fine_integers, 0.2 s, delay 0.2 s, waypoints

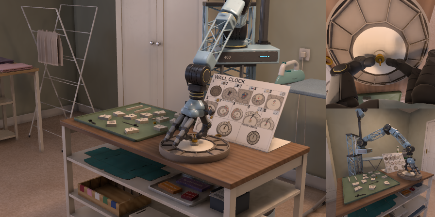R 811 -320 57, 2 -4 -100, 55 -83 4, 26, tips 0 -26 158, 30 123 158, 0 23 161, -30 124 157. Base. Camera 2711 -592 708, -96 7 -26, 7 100 0
81098,-32048,5679,29687,8879,47,2566,0,-2571,15807,3034,12348,15803,0,2324,16066,-3034,12448,15698,0,0,0

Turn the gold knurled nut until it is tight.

81057,-32084,5656,24428,19292,235,2676,0,-2551,15811,3034,12400,15754,0,2273,16048,-3034,12467,15691,30,-2,-7
